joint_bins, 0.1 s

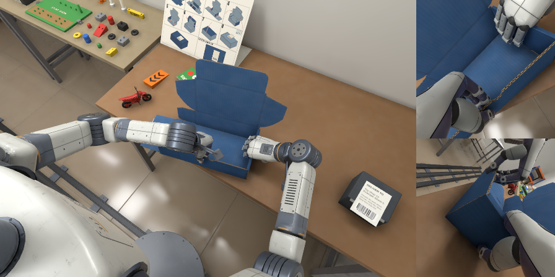R joints 32 25 -23 77 80 -84 -96, 565 -145 800, 25 24 -94, -29 94 17, 2, tips 17 43 121, 22 61 125, 4 61 125, -12 62 122, -27 76 109. L joints 45 15 -66 110 27 -105 76, 445 -8 838, -24 -2 -97, -97 -8 24, 0, tips 16 -38 123, 21 -52 125, 4 -49 125, -12 -46 121, -27 -49 110. Torso joints 686. Base. Camera 177 -250 1588, 40 31 -86, 55 -83 -5

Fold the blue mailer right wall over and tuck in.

128 128 128 127 128 129 126 0 128 128 128 128 128 128 128 129 128 128 128 128 128 128 128 128 128 128 128 128 128 128 0 128 128 128 128 128 128 128 129 127 128 128 128 128 128 128 128 128 128 128
